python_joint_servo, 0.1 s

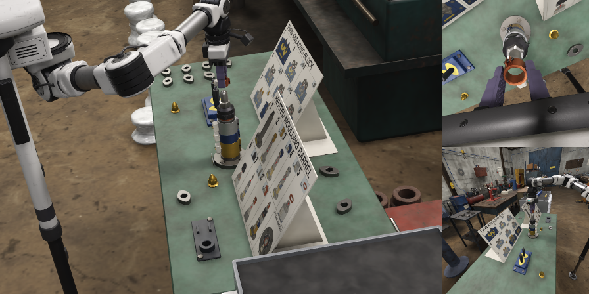R joints 71 107 -80 109 -71 93 69, 680 -101 271, 0 1 -100, -47 -88 0, 29. Torso joints 674. Base. Camera 128 -1751 1166, 25 80 -54, 93 -36 -10
arm.servo_j([1.231, 1.862, -1.405, 1.910, -1.233, 1.622, 1.206])
arm.gripper.move(0.029)
torso.move(0.674)
base.move(0.000, 0.000, 0.000)

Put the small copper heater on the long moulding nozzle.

arm.servo_j([1.230, 1.858, -1.410, 1.914, -1.238, 1.618, 1.207])
arm.gripper.move(0.000)
